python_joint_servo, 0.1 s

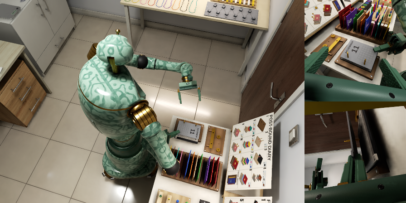R joints 11 48 -93 105 67 113 -11, 283 -256 58, 98 -13 -12, -14 -12 -98, 3. L joints 55 -3 -56 58 -106 85 -114, 433 -167 200, -38 -81 -45, -85 49 -18, 110. Torso joints 373. Base. Camera -187 -711 1521, 27 44 -86, 84 -55 -2
right.servo_j([0.189, 0.839, -1.618, 1.838, 1.165, 1.970, -0.200])
right.gripper.move(0.003)
left.servo_j([0.959, -0.058, -0.972, 1.005, -1.854, 1.488, -1.988])
left.gripper.move(0.110)
torso.move(0.373)
base.move(0.000, 0.000, 0.000)

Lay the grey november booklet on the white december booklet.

right.servo_j([0.192, 0.835, -1.621, 1.831, 1.190, 1.958, -0.208])
right.gripper.move(0.000)
